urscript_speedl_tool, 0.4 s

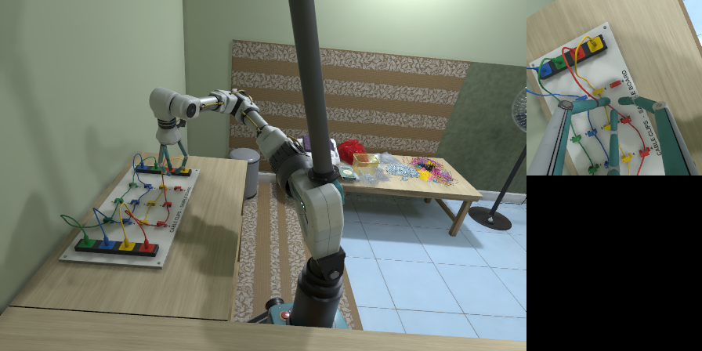R -294 609 1060, -2 98 19, 57 17 -80, 18, tips 0 -15 200, 13 8 200, -13 7 200. Base. Camera 732, 4 49 87, 100 -8 0

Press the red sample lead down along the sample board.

speedl(in_tool([-0.036, -0.077, 0.068, 0.24, 0.12, -0.12]), a=5)
rq_move(229)
set_thumb([0.000, 0.000, 0.000])
set_index([0.000, 0.000, 0.000])
set_middle([0.000, 0.000, 0.000])
set_base([0.000, 0.000, 0.000])
